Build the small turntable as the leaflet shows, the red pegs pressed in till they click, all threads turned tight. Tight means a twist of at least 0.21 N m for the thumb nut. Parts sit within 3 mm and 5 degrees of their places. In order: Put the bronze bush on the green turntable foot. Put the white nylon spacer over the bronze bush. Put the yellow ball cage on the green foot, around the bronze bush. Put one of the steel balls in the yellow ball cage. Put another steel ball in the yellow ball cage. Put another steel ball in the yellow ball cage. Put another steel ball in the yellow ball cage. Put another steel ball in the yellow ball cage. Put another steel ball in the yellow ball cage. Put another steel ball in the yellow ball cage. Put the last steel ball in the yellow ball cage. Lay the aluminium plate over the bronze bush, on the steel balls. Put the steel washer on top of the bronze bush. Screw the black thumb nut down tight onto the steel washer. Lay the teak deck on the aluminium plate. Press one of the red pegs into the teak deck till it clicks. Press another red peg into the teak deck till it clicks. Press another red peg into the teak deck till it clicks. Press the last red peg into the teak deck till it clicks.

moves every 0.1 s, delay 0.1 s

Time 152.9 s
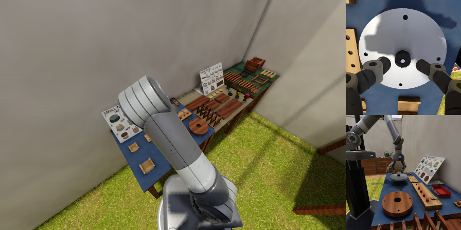C549 R498693365500600501565501424040t500468676i530619662m500531678r470619661e486548302

R519496513500453499500i500503497
R519498512500451499500
R520499512500451499500i500501499
R519499512500451499500
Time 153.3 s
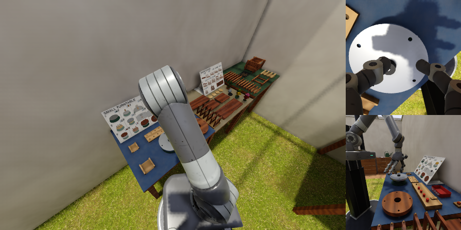C549 R507691370501600500598499481040t500468676i530622659m500531678r470624657e497545309

R519499512500451499500i500505496
R520499512500451499500i500503497
R520500512500451500500
R520500512501451500500
